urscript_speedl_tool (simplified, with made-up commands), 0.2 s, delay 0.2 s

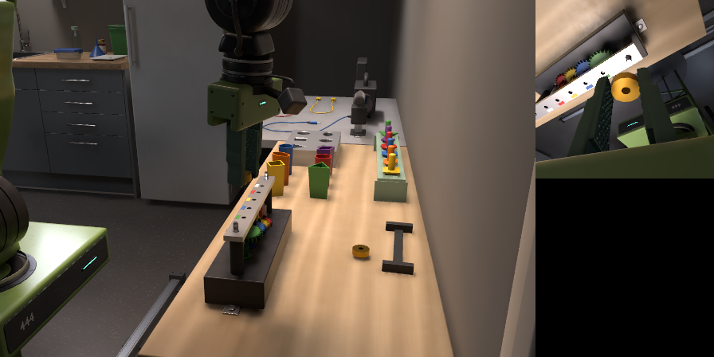R -35 238 662, -6 100 3, -49 0 -87, 27. Base. Camera 426, 0 33 94, 100 0 0

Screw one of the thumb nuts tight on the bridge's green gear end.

speedl(in_tool([0.000, -0.002, 0.085, 0.00, 0.00, 0.00]), a=5)
rq_move(253)
set_base([0.000, 0.000, 0.00])
